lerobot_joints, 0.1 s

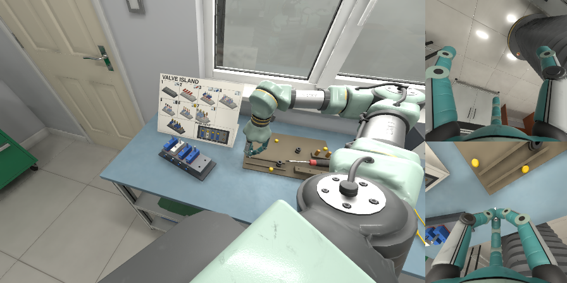R joints 65 87 -72 126 -128 103 30, 325 -428 900, 0 0 -100, -93 38 0, 0, tips 0 -7 146, 5 3 146, -9 5 146. L joints -12 121 28 131 -87 96 -70, 310 329 1098, 0 0 -100, 0 -100 0, 142, tips 0 82 147, 71 -41 147, -71 -41 147. Torso joints 353. Base. Head -38 46. Camera 87 -50 1389, 55 -43 -72, -61 -79 0
{"right_j1.pos": 65.0, "right_j2.pos": 86.6, "right_j3.pos": -72.1, "right_j4.pos": 126.0, "right_j5.pos": -127.6, "right_j6.pos": 102.8, "right_j7.pos": 29.7, "right_grip.pos": 0, "right_thumb_x.pos": 0.0, "right_thumb_y.pos": -6.6, "right_thumb_z.pos": 146.0, "right_index_x.pos": 5.2, "right_index_y.pos": 2.9, "right_index_z.pos": 146.0, "right_middle_x.pos": -9.0, "right_middle_y.pos": 5.0, "right_middle_z.pos": 145.8, "left_j1.pos": -12.0, "left_j2.pos": 120.8, "left_j3.pos": 28.2, "left_j4.pos": 131.2, "left_j5.pos": -87.4, "left_j6.pos": 96.0, "left_j7.pos": -69.7, "left_grip.pos": 100, "left_thumb_x.pos": 0.0, "left_thumb_y.pos": 82.0, "left_thumb_z.pos": 146.6, "left_index_x.pos": 71.1, "left_index_y.pos": -41.0, "left_index_z.pos": 146.5, "left_middle_x.pos": -71.1, "left_middle_y.pos": -41.0, "left_middle_z.pos": 146.5, "t1.pos": 353.0, "forward.pos": 0.0, "left.pos": 0.0, "turn_left.pos": 0.0, "pan.pos": -37.8, "tilt.pos": 45.7}

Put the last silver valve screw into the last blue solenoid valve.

{"right_j1.pos": 70.0, "right_j2.pos": 75.4, "right_j3.pos": -74.3, "right_j4.pos": 122.8, "right_j5.pos": -131.0, "right_j6.pos": 108.2, "right_j7.pos": 34.8, "right_grip.pos": 0, "right_thumb_x.pos": 0.0, "right_thumb_y.pos": -1.3, "right_thumb_z.pos": 143.3, "right_index_x.pos": -1.8, "right_index_y.pos": 0.8, "right_index_z.pos": 143.0, "right_middle_x.pos": -0.5, "right_middle_y.pos": 0.7, "right_middle_z.pos": 141.3, "left_j1.pos": -12.3, "left_j2.pos": 120.6, "left_j3.pos": 28.0, "left_j4.pos": 131.6, "left_j5.pos": -87.7, "left_j6.pos": 95.6, "left_j7.pos": -69.2, "left_grip.pos": 100, "left_thumb_x.pos": 0.0, "left_thumb_y.pos": 82.0, "left_thumb_z.pos": 146.6, "left_index_x.pos": 71.1, "left_index_y.pos": -41.0, "left_index_z.pos": 146.5, "left_middle_x.pos": -71.1, "left_middle_y.pos": -41.0, "left_middle_z.pos": 146.5, "t1.pos": 356.4, "forward.pos": 0.1, "left.pos": 0.1, "turn_left.pos": 0.0, "pan.pos": -37.7, "tilt.pos": 45.7}
